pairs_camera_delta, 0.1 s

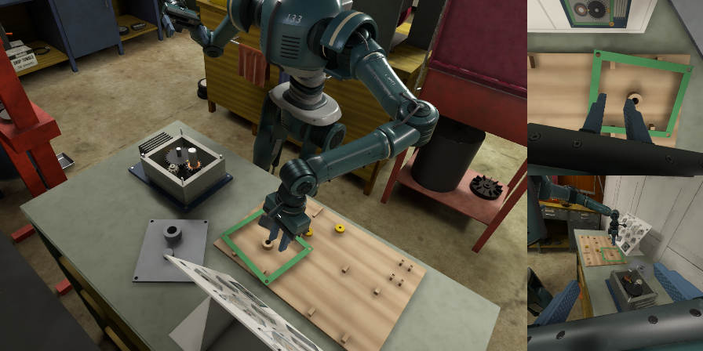R -236 -445 1121, 40 79 -45, -76 2 -65, 110. L 36 161 866, -16 75 64, -59 -59 54, 27. Base. Camera 800, 3 -73 -69

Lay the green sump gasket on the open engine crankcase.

R: position x=+0 y=+0 z=+0 | L: position x=+28 y=+32 z=+3 rotation rx=+3.0 ry=+2.1 rz=-7.2
